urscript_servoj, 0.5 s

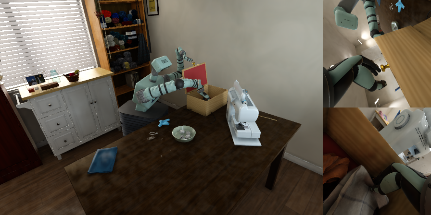R joints 134 11 -103 69 114 -96 141, 598 115 76, -1 1 -100, 90 -45 -1, 0, tips 9 30 105, 17 40 105, 3 44 106. L joints 39 81 63 121 145 -99 -26, 401 334 416, 93 -7 -36, 3 99 -13, 25, tips 13 -21 104, 18 -58 105, 4 -58 105. Torso joints 79. Base. Camera 860 -1364 845, -39 79 -47, 91 40 -8
servoj([2.3424, 0.1992, -1.8016, 1.1957, 1.9920, -1.6794, 2.4661]) # right
rq_move(255) # right
set_thumb([0.009, 0.030, 0.105]) # right
set_index([0.017, 0.040, 0.105]) # right
set_middle([0.003, 0.044, 0.106]) # right
servoj([0.6725, 1.4057, 1.0999, 2.1185, 2.5353, -1.7339, -0.4597]) # left
rq_move(177) # left
set_thumb([0.013, -0.021, 0.104]) # left
set_index([0.018, -0.058, 0.105]) # left
set_middle([0.004, -0.058, 0.105]) # left
set_torso([0.079])
set_base([0.000, 0.000, 0.0000])

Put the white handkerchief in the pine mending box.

servoj([2.3238, 0.1957, -1.7916, 1.1926, 1.9562, -1.6996, 2.4825]) # right
set_thumb([0.015, 0.055, 0.094]) # right
set_index([0.016, 0.027, 0.098]) # right
set_middle([0.004, 0.036, 0.102]) # right
servoj([0.6721, 1.4054, 1.0987, 2.1184, 2.5350, -1.7339, -0.4605]) # left
set_base([0.000, 0.000, 0.0001])
